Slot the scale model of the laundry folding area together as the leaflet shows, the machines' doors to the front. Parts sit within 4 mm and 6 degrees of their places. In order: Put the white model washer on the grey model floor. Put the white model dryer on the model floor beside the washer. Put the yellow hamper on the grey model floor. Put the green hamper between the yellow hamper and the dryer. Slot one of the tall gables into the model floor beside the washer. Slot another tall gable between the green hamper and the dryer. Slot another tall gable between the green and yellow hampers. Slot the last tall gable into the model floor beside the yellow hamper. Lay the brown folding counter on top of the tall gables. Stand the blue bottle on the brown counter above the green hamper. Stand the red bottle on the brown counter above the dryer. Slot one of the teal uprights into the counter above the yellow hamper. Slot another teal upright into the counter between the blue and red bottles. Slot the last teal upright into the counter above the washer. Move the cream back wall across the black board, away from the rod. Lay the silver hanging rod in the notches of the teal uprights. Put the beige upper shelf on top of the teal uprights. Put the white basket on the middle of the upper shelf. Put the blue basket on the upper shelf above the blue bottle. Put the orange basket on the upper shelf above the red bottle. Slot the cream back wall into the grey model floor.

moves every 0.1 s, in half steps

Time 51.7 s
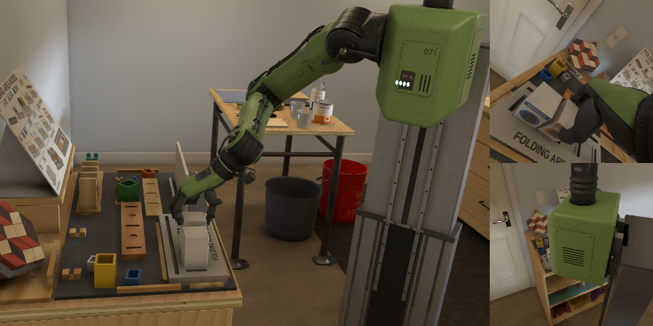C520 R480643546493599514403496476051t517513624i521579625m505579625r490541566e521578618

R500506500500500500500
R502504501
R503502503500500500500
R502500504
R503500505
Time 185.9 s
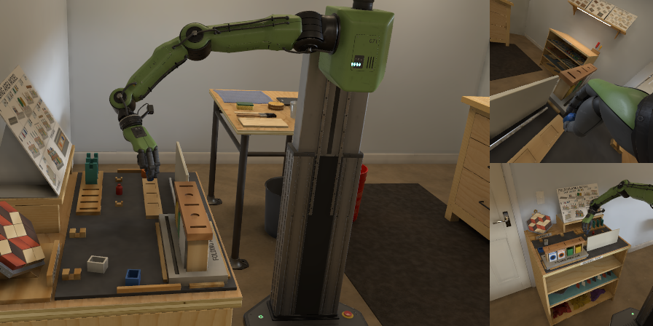C520 R444639607516599497556488418016t515531624i521562626m504562626r490540566e466551659

R558452415495478496500
R559452417495480496500
R561450418494480498500
R564448420494480498500
R569448424494480501500
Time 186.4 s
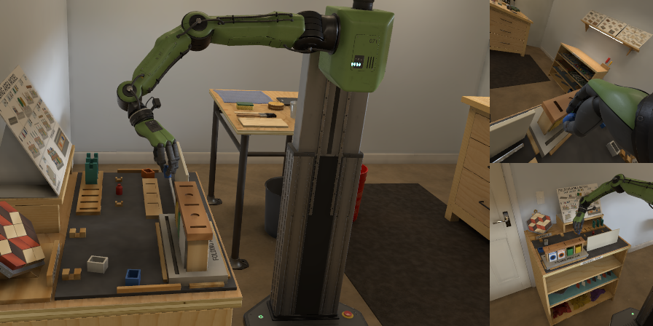C520 R460626586519598496570484431016t515531624i521562626m504562626r490540566e468542647

R572448427493482502500
R569454433492484504500
R552476452493490505500
R531502474495496506500
R513508490
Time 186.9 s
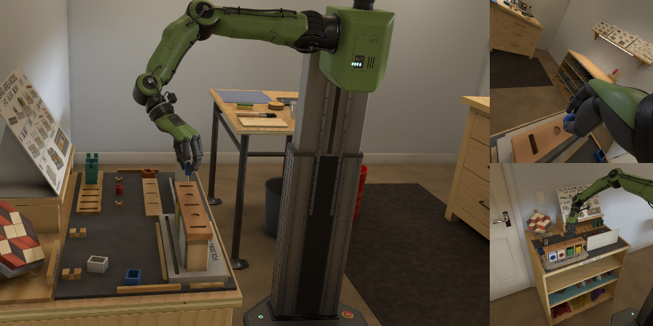C520 R474618571515599494578484440016t515531624i521562626m504562626r490540566e470534639

hold
hold
hold
R502502501
R500512500e500510500
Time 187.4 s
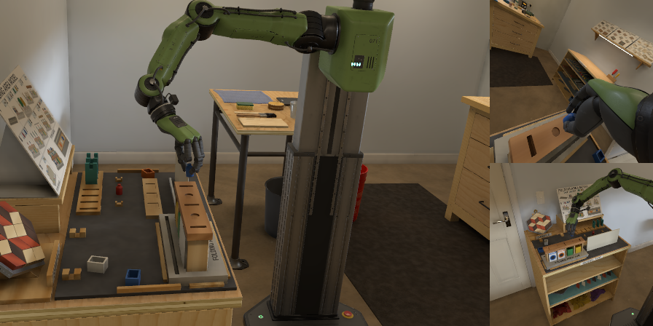C520 R475619571515599493578484440016t515531624i521562626m504562626r490540566e470534639

R500528500e500526500
R500542500e500540500
R498548499e500546500
R498546499e501546498
R500534500e501536498
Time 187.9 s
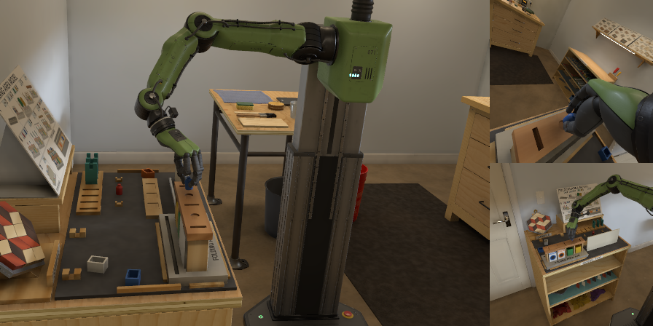C520 R475629571515599493578484440016t515531624i521562626m504562626r490540566e470543639

R501516498
hold
hold
R502500501
hold
hold
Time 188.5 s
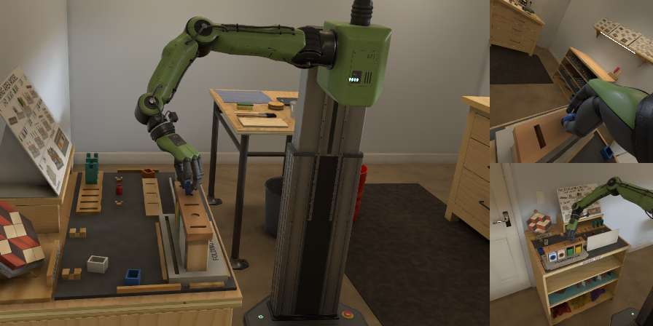C520 R475631571515599493578484440016t515531624i521562626m504562626r490540566e470545639

R502504501499498502500
R502506501
R502508501499500502500
R500506500500502500500
R500504500500502500500
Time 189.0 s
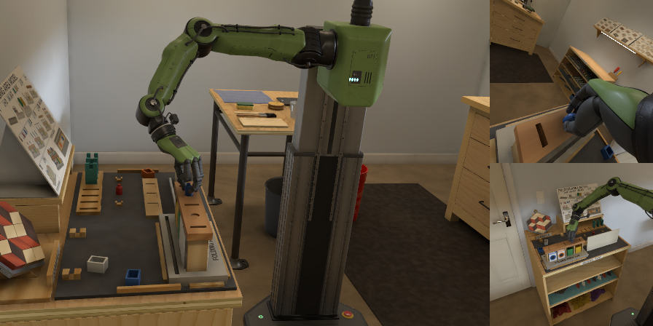C520 R475632571514599492578484440016t515531624i521562626m504562626r490540566e470546639

R497502500
R496502502
hold
R500502500503498503500
R501504498507496508500
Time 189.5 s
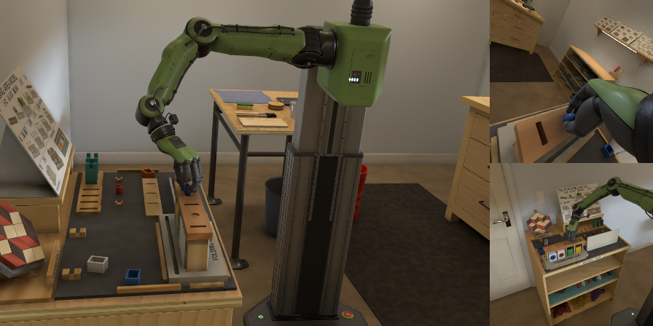C520 R474633572512599493579486440016t515531624i521562626m504562626r490540566e470546639

R504504495510494510500
R506504492510492510500
R505502494507494508500t500501501m500501499
Rt500502501m500502498
Rm499502498
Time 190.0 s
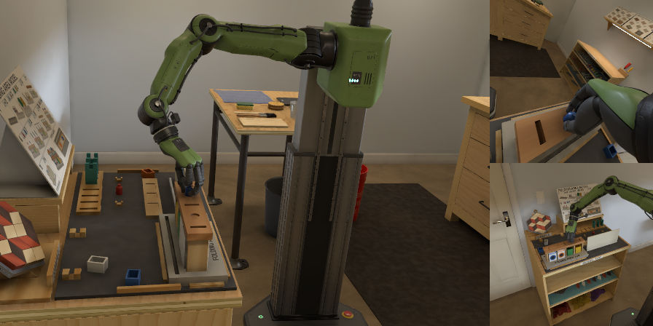C520 R475634571506600499582494443016t515531625i521562626m504563624r490540566e473543633

Rt500503501m500501500
Rt500503500i500499499m500499501
hold
R502500501t501501498i500498499
Rt501500497i500497499
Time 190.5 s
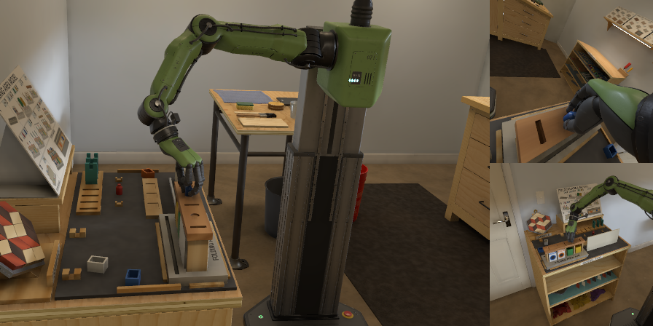C520 R475634571506600499582494443015t515533625i521563625m504563625r490540566e473543634

Rt501499495m500498500
Rt500499496
Rt500499499i500498500m500499500
Rt500499502i500499501m500501500
Rt500500501m500501500
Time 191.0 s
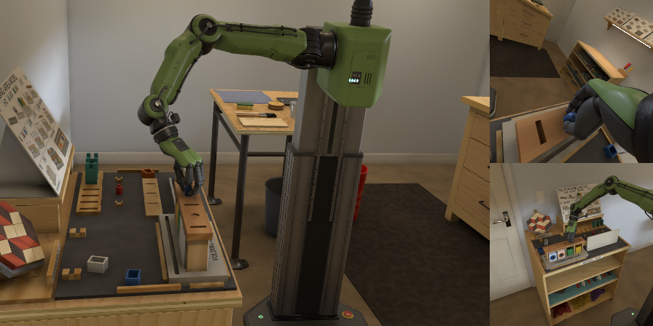C520 R475634571506600499582494443016t515530622i521561626m504562625r490540566e473543634

Rt500501499i500500499m500499500
Rt500499499i500502499m500501500
Rt500497499i500504499m500503500
Rt500497500
Rt500497501i501506500m501507500
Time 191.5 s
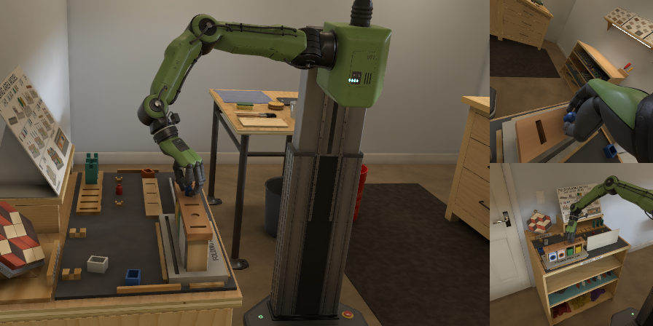C520 R475634571506600499582494443022t515528621i521564624m504565625r490540566e473543634

Rt500498502i502506501
Rt500497502m502505500
Rt500498502
Rt500498501
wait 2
R502488501501498498500
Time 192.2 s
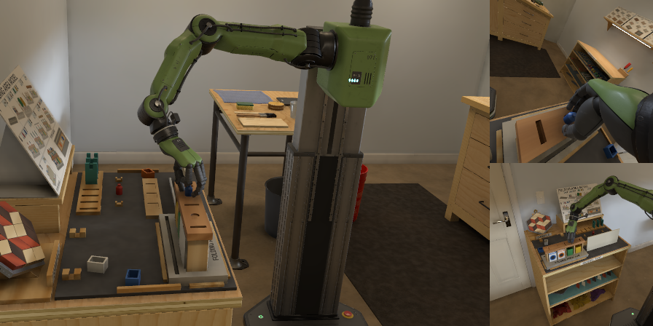C520 R475634571506600499582494443031t515524624i523570625m506571625r490540566e473543634

R502480501502498494500
R500480500502498494500
R500486500501498496500
hold
hold
